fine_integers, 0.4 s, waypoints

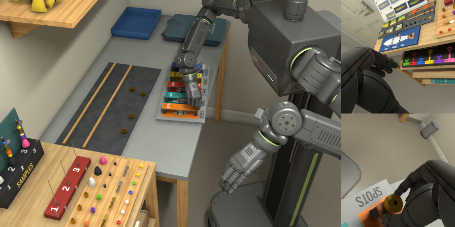R 272 -247 884, 0 -2 -100, -3 100 -2, 17, tips 12 18 104, 13 60 105, 5 37 62, -9 34 55, -18 33 49. L 380 389 1194, 0 0 -100, -99 -17 0, 81, tips 13 10 103, 18 -89 104, 3 -90 105, -11 -90 102, -24 -88 86. Base. Camera 698 927 1963, -19 -72 -67, -96 27 -2
27201,-24676,88374,-543,31389,-285,1724,1243,1844,10437,1267,5989,10525,512,3667,6219,-852,3375,5550,-1782,3252,4927,38043,38888,119393,-24026,20218,49,8060,1268,1035,10330,1773,-8903,10426,334,-8953,10525,-1053,-9011,10210,-2365,-8788,8574,0,0,0

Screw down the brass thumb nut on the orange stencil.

27256,-24483,88574,-7235,30536,-80,913,1246,2347,10436,1267,5489,10525,482,3662,6181,-874,3411,5471,-1733,3236,4970,38122,38961,119339,-24027,20218,49,8060,1268,1035,10330,1773,-8903,10426,334,-8953,10525,-1053,-9011,10210,-2365,-8788,8574,35,-35,6
